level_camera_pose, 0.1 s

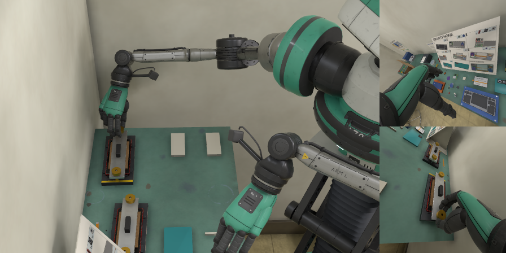R -213 1127 1242, -1 100 0, -31 0 -95, 26, tips 15 29 124, 24 70 125, 7 69 125, -9 40 66, -22 39 59. L 96 870 632, 0 100 0, 68 0 73, 96, tips 15 12 123, 21 -106 124, 4 -106 125, -13 -107 122, -28 -104 102. Base. Camera 1183, 0 67 74, 100 -1 0
R447782560499600500469500405026t500500500i500500500m500500500r500500500l500500500 L524717408500600500568500573096t500500500i500500500m500500500r500500500l500500500 B500500500

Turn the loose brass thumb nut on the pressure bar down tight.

R446781561499600500448500415024t500503499i500497500m500498500r500500499
